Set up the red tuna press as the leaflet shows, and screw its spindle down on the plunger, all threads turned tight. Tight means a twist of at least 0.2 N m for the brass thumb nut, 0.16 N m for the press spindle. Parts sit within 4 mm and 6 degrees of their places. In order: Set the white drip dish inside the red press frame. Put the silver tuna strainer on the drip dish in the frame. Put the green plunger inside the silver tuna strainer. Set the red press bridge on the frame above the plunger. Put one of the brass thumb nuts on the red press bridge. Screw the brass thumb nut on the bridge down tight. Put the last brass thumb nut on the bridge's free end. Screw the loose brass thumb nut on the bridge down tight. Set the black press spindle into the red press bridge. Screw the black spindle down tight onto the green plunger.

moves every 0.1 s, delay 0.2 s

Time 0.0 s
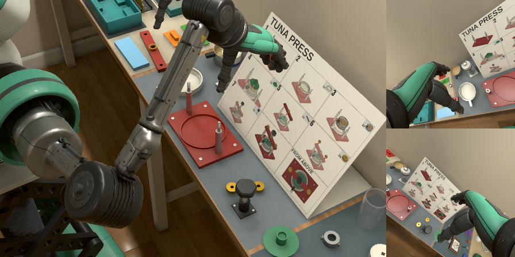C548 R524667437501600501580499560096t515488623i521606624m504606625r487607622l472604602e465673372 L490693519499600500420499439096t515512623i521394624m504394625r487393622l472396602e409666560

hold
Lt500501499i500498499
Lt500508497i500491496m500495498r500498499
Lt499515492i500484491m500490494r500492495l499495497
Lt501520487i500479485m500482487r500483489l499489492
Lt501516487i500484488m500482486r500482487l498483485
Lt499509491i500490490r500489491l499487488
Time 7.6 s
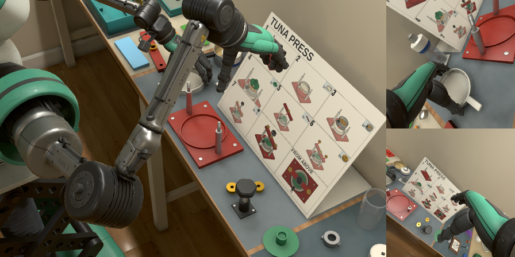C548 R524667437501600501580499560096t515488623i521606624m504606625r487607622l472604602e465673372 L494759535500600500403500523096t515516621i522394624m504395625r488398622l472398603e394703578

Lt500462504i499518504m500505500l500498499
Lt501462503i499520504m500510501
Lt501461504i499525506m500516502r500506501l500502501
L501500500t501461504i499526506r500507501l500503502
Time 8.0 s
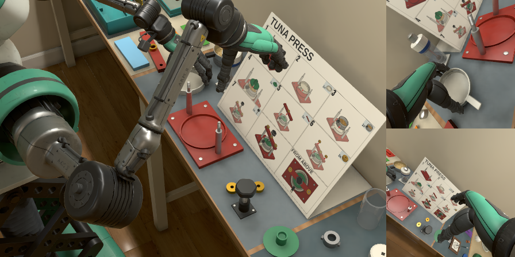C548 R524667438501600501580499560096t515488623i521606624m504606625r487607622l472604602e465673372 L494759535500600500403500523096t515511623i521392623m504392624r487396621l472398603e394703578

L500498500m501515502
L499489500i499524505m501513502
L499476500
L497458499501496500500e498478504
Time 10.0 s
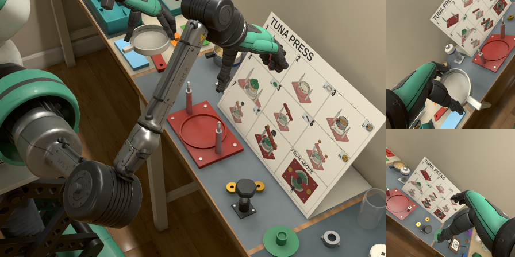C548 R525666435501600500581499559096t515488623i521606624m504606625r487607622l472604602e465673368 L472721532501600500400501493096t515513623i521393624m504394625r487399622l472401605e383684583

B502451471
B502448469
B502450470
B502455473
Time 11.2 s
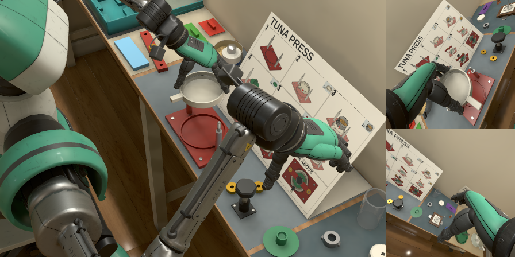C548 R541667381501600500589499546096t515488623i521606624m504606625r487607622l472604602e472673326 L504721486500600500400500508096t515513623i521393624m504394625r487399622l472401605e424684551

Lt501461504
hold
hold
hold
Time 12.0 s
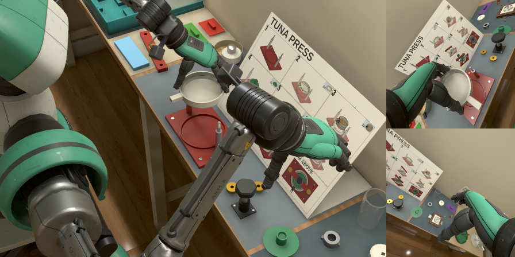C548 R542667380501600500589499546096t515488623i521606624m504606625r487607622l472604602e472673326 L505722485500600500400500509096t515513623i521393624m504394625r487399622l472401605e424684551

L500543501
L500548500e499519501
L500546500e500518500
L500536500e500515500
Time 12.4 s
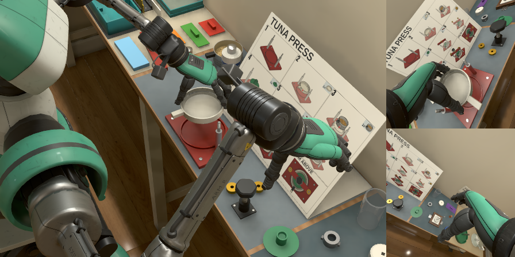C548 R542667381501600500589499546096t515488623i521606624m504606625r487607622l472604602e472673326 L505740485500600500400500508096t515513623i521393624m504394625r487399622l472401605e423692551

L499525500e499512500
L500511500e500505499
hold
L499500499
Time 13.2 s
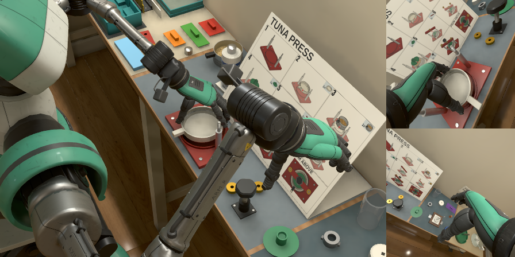C548 R542667380501600500589499546096t515488623i521606624m504606625r487607622l472604602e472673326 L505752485500600501400500509096t515513623i521393624m504394625r487399622l472401605e423697551

L501504499
L501505499
L502505500
L501505500
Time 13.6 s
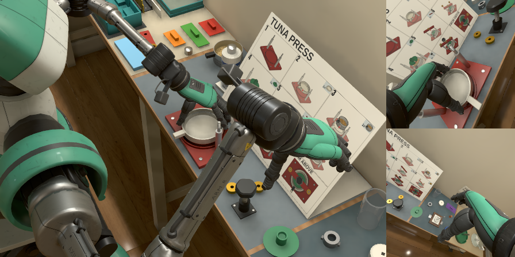C548 R542667380501600500589499546096t515488623i521606624m504606625r487607622l472604602e472673326 L505754485500600500400500509096t515513623i521393624m504394625r487399622l472401605e424698551

L500505500t500462504i498524505
L499505500
L500505500
L500499500
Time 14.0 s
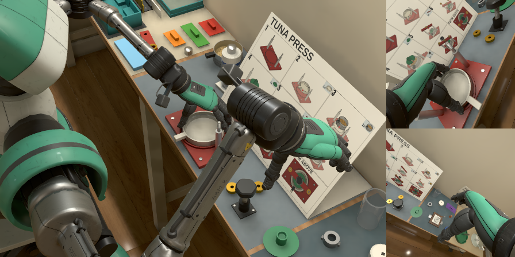C548 R542667380501600500589499546096t515488623i521606624m504606625r487607622l472604602e472673326 L506756485500600500400500509096t515513623i521393624m504394625r487399622l472401605e424699551

hold
hold
hold
hold
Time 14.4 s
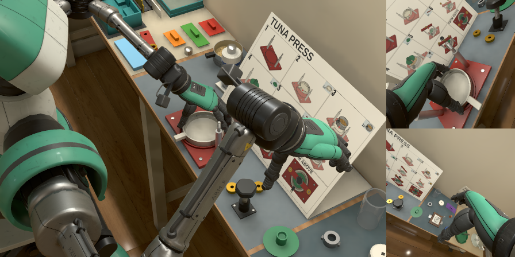C548 R542667380501600500589499546096t515488623i521606624m504606625r487607622l472604602e472673326 L506756485500600500400500509096t515513623i521394624m504395625r487400622l472401605e424699551

hold
Lt500468505i499520505m501510501
Lt500487504i500508503m500504501r500502500
Lt500501500i500499500m500499500r500499500
Li500498499r500498500l500499499
Lt500501500i500495498m500497499r500497500l500498499
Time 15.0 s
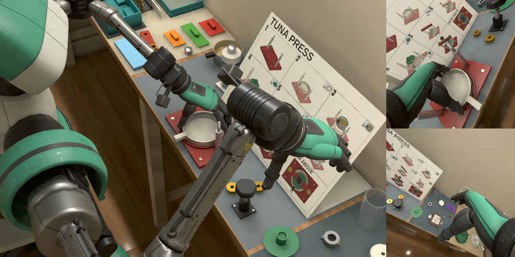C548 R542667380501600500589499546096t515488623i521606624m504606625r487607622l472604602e472673326 L506755485500600500400500509096t515515622i521394624m504395626r487400622l472401605e424699551

L500497500t500501499i500493497m500497498r500497500l500497498
L500488500t500504498i500492496m500495497r500495499l499495497
L500475501500501500500t500505497i500495496m500493496r500489495l500491495
L500459503499508500500i500497497r500490495l500490494
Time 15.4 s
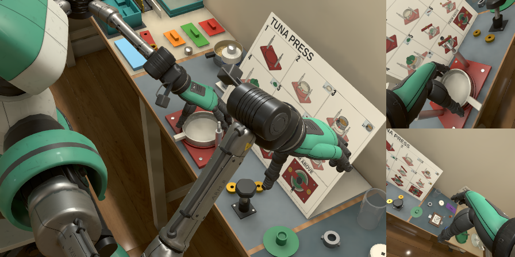C548 R542667380501600500589499546096t515488623i521606624m504606625r487607622l472604602e472673326 L506755485500600501400500509096t515517621i521389622m504391624r487396622l473401605e424698551

L501447506500515500500i500497497
L503444514500520500500i500497497r501497499l500496497
L505450522500520500500i500496497l499496497e487481506
L506466525499515500500t500500499i500496497
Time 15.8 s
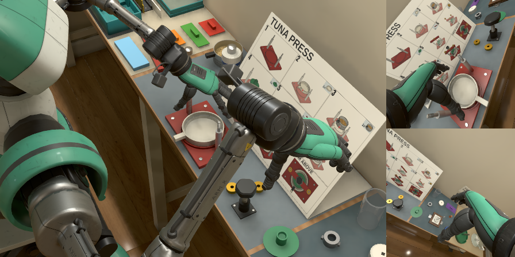C548 R542667380501600500589499546096t515488623i521606624m504606625r487607622l472604602e472673326 L506736487500600500403500523096t515521619i521389622m504385621r487386617l473391599e421691553

L506483524500509500500i500496497
L503495515i500496497
L501499505500501500500i500496497
Li501496497
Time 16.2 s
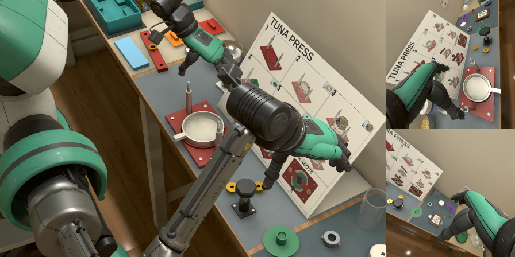C548 R542667380501600500589499546096t515488623i521606624m504606625r487607622l472604602e472673326 L509724497500600500409500542096t515521618i521389622m504385621r488384617l472389598e417688554

Li501496497
Li501492496
Lt500499501i501495497m501501500r500502500
Lt500497502i501501500m501503501r499523503l500507504
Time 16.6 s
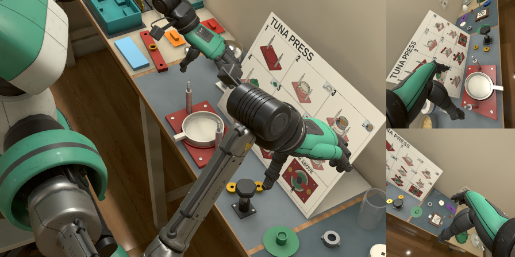C548 R542667380501600500589499546096t515488623i521606624m504606625r487607622l472604602e472673326 L509724497500600500409501542096t515521618i521388622m504385621r488385617l472389598e417688554

Lt500493504i502507503m502506503r500556491l502535509
Lt500492504i502507503m502507504r502568461l506565490
Lr503544451l506559462
Lr502516466l504529454
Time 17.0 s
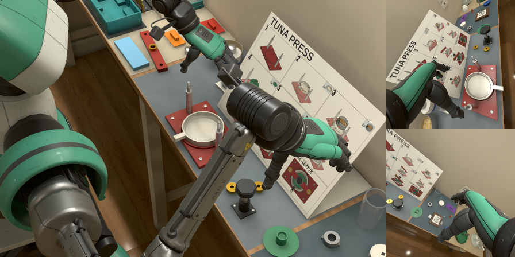C548 R542667380501600500589499546096t515488623i521606624m504606625r487607622l472604602e472673326 L509724497500600500409500542096t515517621i523393624m505389623r487430614l473416608e417688554

Lm500501501l501506473
Lr500500497l500500491
Lr500500495l501500497
L500498501t500499500i500499500m500501500r500499496
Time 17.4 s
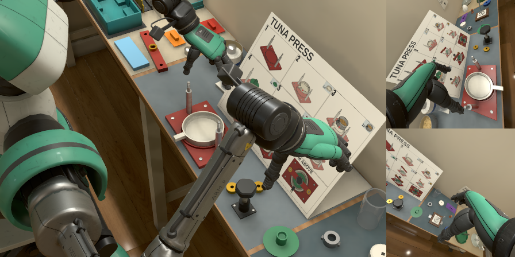C548 R542667380501600500589499546096t515488623i521606624m504606625r487607622l472604602e472673326 L509724497500600500409500542096t515512623i524396625m506393625r490460571l478461562e417688554

L500489502r500500498
L501478504m500501500r500500499
L503467514
L506461527500501500500
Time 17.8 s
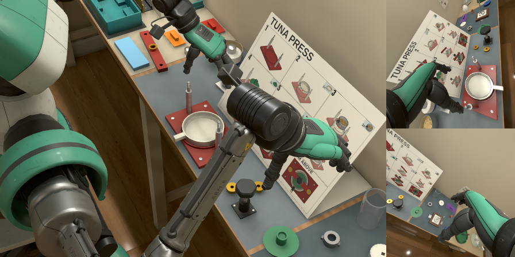C548 R542667380501600500589499546096t515488623i521606624m504606625r487607622l472604602e472673326 L509721497500600500409501542096t515511623i524395625m506394625r490460567l479461559e418687554

L509466541
L512476550500501500500e498493500
L514486556500501500500e499496500
L514493557500501500500e505498498
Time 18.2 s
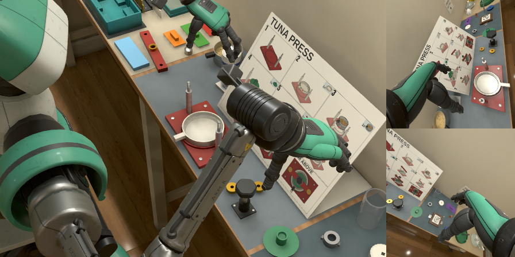C548 R542667380501600500589499546096t515488623i521606624m504606625r487607622l472604602e472673326 L512707511500600499410501543096t515511623i524395625m506394625r490460566l479461559e417683554

L514501557501501500500
L514507556501501500500
L513520553501501500500
L513527548501501500500
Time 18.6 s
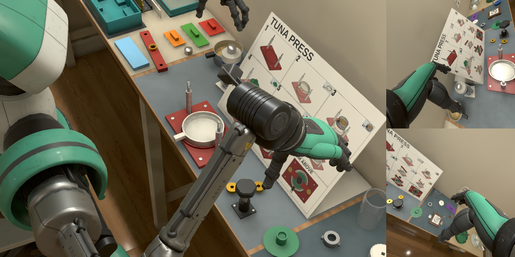C548 R542667380501600500589499546096t515488623i521606624m504606625r487607622l472604602e472673326 L518705535500600499410500545096t515511623i524395625m506394625r490460566l479461559e420684553

L510535539500501500500
L507539529500501499500
L505542520501501499500
L504543514e502516499
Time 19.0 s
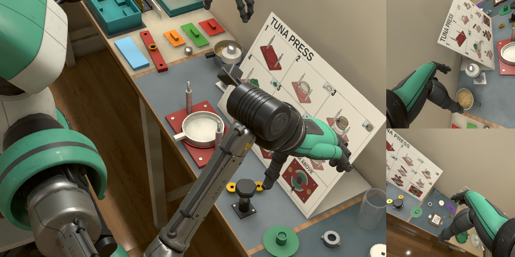C548 R542667381501600500589499546096t515488623i521606624m504606625r487607622l472604602e472673326 L523718554499600499411500546096t515511623i524395625m506394625r490460566l479461559e424690551

L503544509501501500500e501516499
L502544506e501516499
L501537503
L500526501
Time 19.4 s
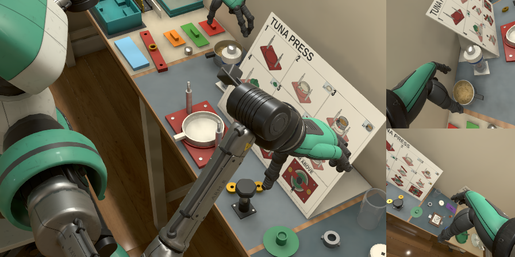C548 R542667380501600500589499546096t515488623i521606624m504606625r487607622l472604602e472673326 L524737559500600500412500548096t515511623i524395625m506394625r490460566l479461559e425697550

L499513500
hold
L500499500
hold
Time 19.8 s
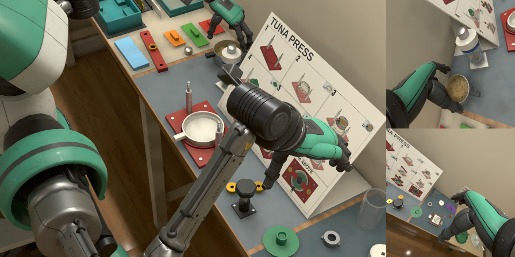C548 R542667380501600500589499546096t515488623i521606624m504606625r487607622l472604602e472673326 L524746560500600500412500548096t515511623i524395625m506394625r490460566l479461559e425700550

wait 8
L500501500
L499507500500501500500
L499514501500503500500
L499517501
L500515501
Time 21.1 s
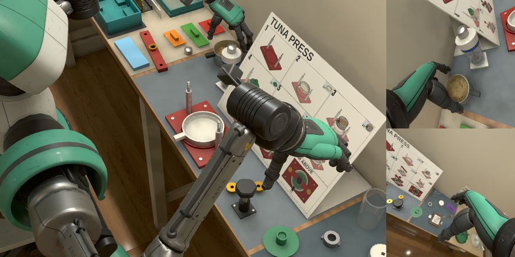C548 R542667380501600500589499546096t515488623i521606624m504606625r487607622l472604602e472673326 L524748560500600500413500549096t515511623i524395625m506394625r490460566l479461559e426701549

L500509501
hold
hold
hold
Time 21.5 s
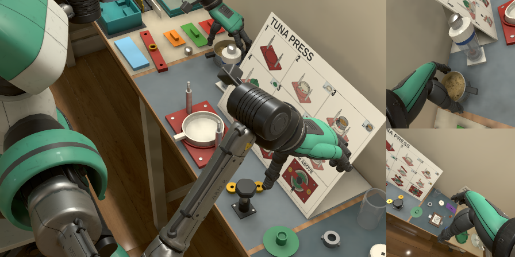C548 R542667380501600500589499546096t515488623i521606624m504606625r487607622l472604602e472673326 L524754560500600500413500550096t515511623i524395625m506394625r490460566l479461559e426703549

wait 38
L500500500500499500500t500491501i500506501m500504500
Lt500490501i500511501m500510500
Lt500492501i500513500m500512500
Lt500493500i500498500m500510500
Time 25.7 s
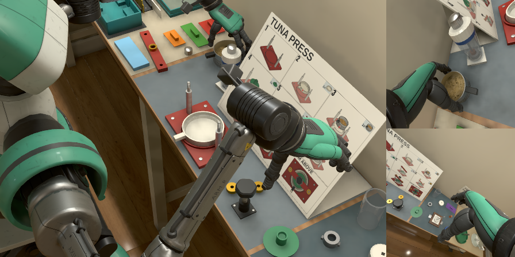C548 R542667380501600500589499546096t515488623i521606624m504606625r487607622l472604602e472673326 L524754560500600500413500549088t515504624i523402626m506399625r490460566l479461559e426703549

L499499500t501484501i500503501m500503500r500500499l500500499
Lt501470500i499511502m500508500r500500497l500500498
L500498500t502460497i499519501m500517499l501500497
L500496500m500518499r500500497
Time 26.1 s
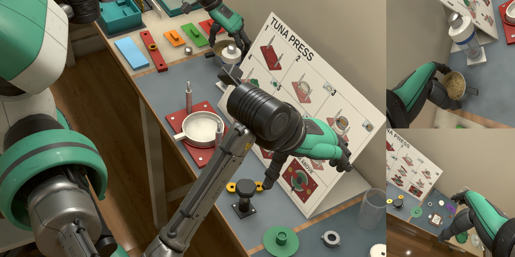C548 R542667380501600500589499546096t515488623i521606624m504606625r487607622l472604602e472673326 L524754560500600500413500549082t515499624i524403626m506403625r490460565l479461558e426703549

L500487499t502462496i499521501m500520499r500500497l501499497
L500475499500501500500r500500497
L499459500r500500497l500500498
L499446500500500500500r500500497l500500498e500475502
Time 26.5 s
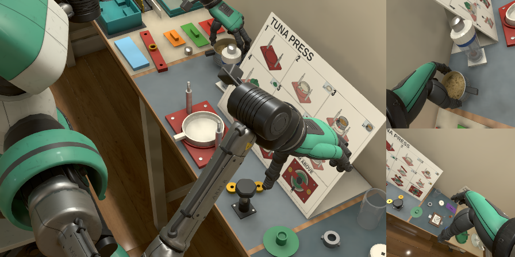C548 R542667381501600500589499546096t515488623i521606624m504606625r487607622l472604602e472673326 L524749560500600500413500550080t515499625i524404626m506403625r490460561l479460555e426701549

L498439497500499500500e499472502
L497439492500498500500e499474501
L495442482500498500500r500499498l500499499e495477502
L492448471500498500500e491481504
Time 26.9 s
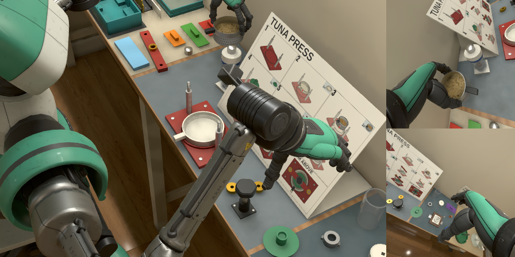C548 R542667380501600500589499546096t515488623i521606624m504606625r487607622l472604602e472673326 L524725559500600500413500549080t515499625i524404626m506403625r490460559l479460553e425691550

L488464457500498500500e485489507
L486478447500498500500r499499499l500499499e482493508
L485490441499498500500e485497507
L484497440499498501500e489500505
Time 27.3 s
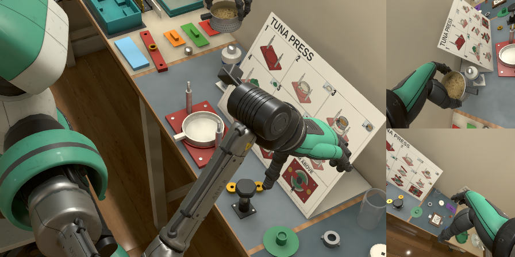C548 R542667380501600500589499546096t515488623i521606624m504606625r487607622l472604602e472673326 L519708542500600501411500546080t515499625i524404626m506403625r490459557l478459552e419685553

L484500440r500498499e492497503
L485501440499499500500
L485506440499498500500
L485512441
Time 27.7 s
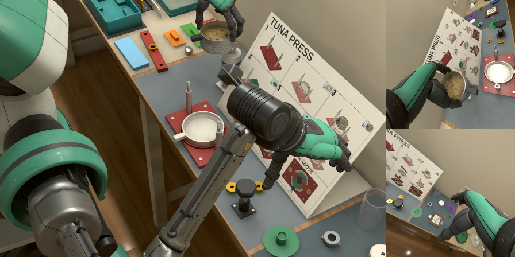C548 R542667381501600500589499546096t515488623i521606624m504606625r487607622l472604602e472673326 L513708517500600500410500543080t515499625i524404626m506403625r490457556l478458551e416684554

L486521447499498501500
L488529454499498500500
L491536465500498500500e506507498
L493539474500498500500e506509498
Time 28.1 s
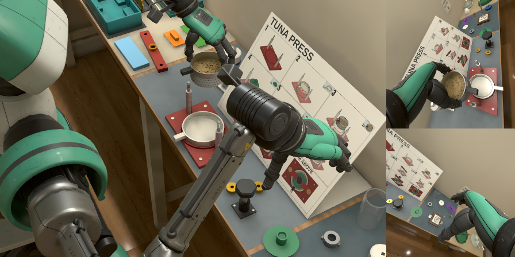C548 R542667380501600500589499546096t515488623i521606624m504606625r487607622l472604602e472673326 L507717494500600500409500540080t515499625i524404626m506403625r490457556l478458551e418685554

L495543483e504514499
L497544489499499500500e502517500
L499537495e501514500
L499527498
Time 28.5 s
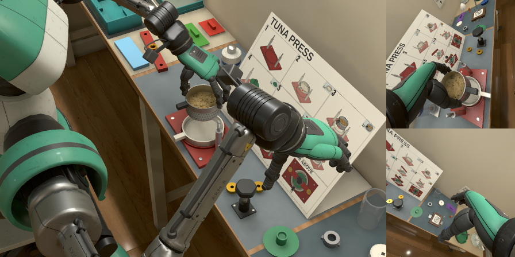C548 R542667380501600500589499546096t515488623i521606624m504606625r487607622l472604602e472673326 L505735485500600500408500538080t515499625i524404626m506403625r490457556l478458551e420691553

L499513500
L499504500
L500499500
hold
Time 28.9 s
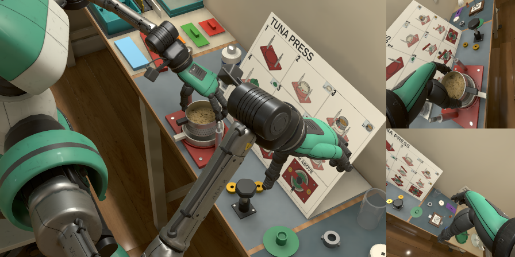C548 R542667380501600500589499546096t515488623i521606624m504606625r487607622l472604602e472673326 L504743485500600500408500538080t515499625i524404626m506403625r490457556l478458551e420694553

hold
hold
hold
L500498500
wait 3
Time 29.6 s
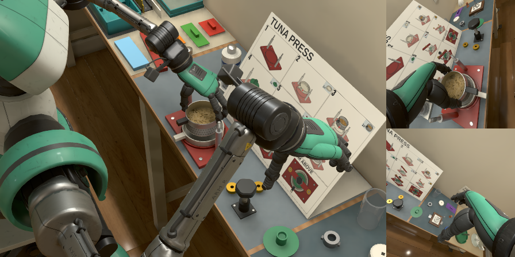C548 R542667380501600500589499546096t515488623i521606624m504606625r487607622l472604602e472673326 L505742485500600500408500538080t515499625i524404626m506403625r490457556l478458551e420694553

L500500501
L500502501
L500504501
L500505501
L500505501500499500500
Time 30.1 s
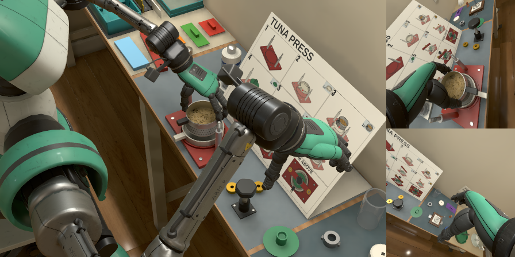C548 R542667380501600500589499546096t515488623i521606624m504606625r487607622l472604602e472673326 L505743485500600500408500538080t515499625i524404626m506403625r490457556l478458551e420694553

L500505500
L500505500
L500505500
L500504500
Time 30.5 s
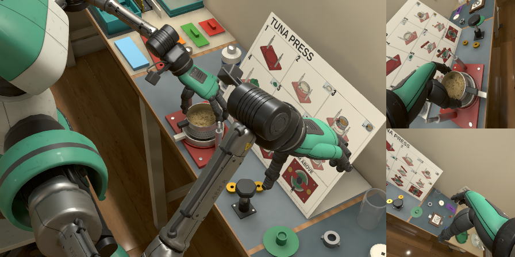C548 R542667380501600500589499546096t515488623i521606624m504606625r487607622l472604602e472673326 L505746485500600500407500537080t515499625i524404626m506403625r490457556l478458551e420695553

L500504500
L499505500
L499505500
L499505500
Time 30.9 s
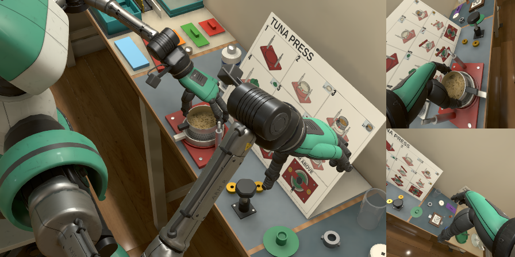C548 R542667380501600500589499546096t515488623i521606624m504606625r487607622l472604602e472673326 L505748485500600500407500537080t515499625i524404626m506403625r490457556l478458551e420696553

L500505500
L500499500
hold
hold
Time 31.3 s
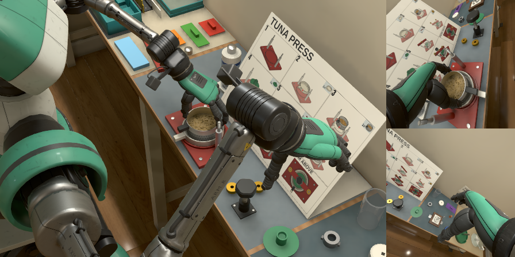C548 R541667380501600500589499546096t515488623i521606624m504606625r487607622l472604602e472673326 L505749485500600500407500537080t515499625i524404626m506403625r490457556l478458551e420697553

Lt503462496i497521501
hold
hold
R500500500
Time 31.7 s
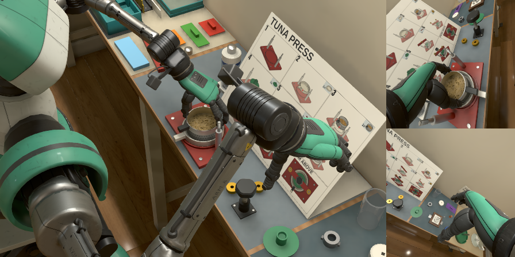C548 R542667380501600500589499546096t515488623i521606624m504606625r487607622l472604602e472673326 L505749485500600500407500537080t515499625i523404626m506403625r490457556l478458551e420697553

R502505501
R506517502500500501500
R511534505499499502500
R515550511499498502500
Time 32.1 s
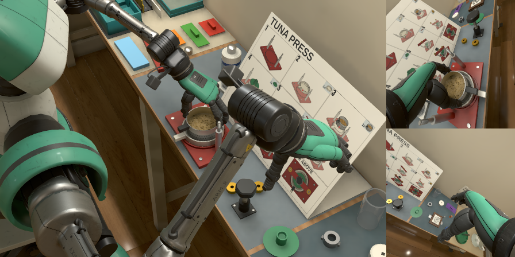C548 R543670381500600500589500546096t515488623i521606624m504606625r487607622l472604602e473675326 L505749485500600500407500537080t515499625i523404626m506403625r490457556l478458551e420697553

R515561519499496502500
R511565527499494501500
R505563534499493500500e515550511
R500555538500493499500e513549514
